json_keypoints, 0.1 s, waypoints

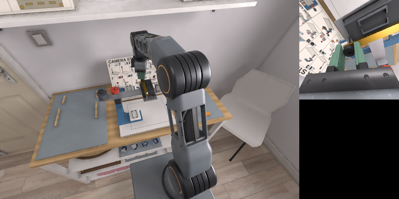R 552 47 297, -1 0 -100, -95 32 1, 24. Base. Head -15 50. Camera 14 146 738, 62 -17 -77, -26 -97 0
{"arm": {"points": [552.6, 46.4, 416.7, 572.7, 39.9, 296.6, 531.2, 53.8, 296.9]}, "base": [0.0, 0.0, 0.000], "head": [-0.261, 0.872]}

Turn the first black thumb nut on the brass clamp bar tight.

{"arm": {"points": [553.1, 45.6, 416.8, 561.3, 31.9, 296.5, 542.5, 61.8, 297.0]}, "base": [-0.1, 0.0, -0.001], "head": [-0.245, 0.872]}
